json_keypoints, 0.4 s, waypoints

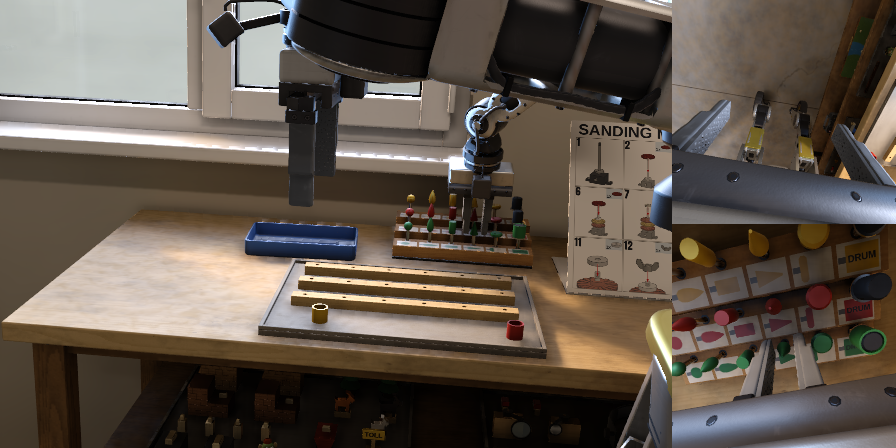R 234 -698 61, 1 -20 -98, -100 -7 0, 21. L 399 64 314, 0 0 -100, 0 -100 0, 110. Base. Camera 259 846 502, 14 -95 -28, -99 -16 4
{"right": {"points": [232.5, -674.4, 178.8, 254.7, -697.1, 61.2, 213.5, -699.9, 61.3]}, "left": {"points": [398.7, 64.1, 433.9, 398.7, -0.9, 313.9, 398.6, 129.1, 313.9]}, "base": [0.0, 0.0, 0.000]}

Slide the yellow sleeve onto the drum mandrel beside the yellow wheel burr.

{"right": {"points": [238.6, -648.0, 205.5, 268.1, -669.0, 87.9, 214.3, -675.2, 88.0]}, "left": {"points": [398.6, 64.2, 433.9, 398.6, -0.8, 313.9, 398.6, 129.2, 313.9]}, "base": [0.1, 0.0, 0.000]}
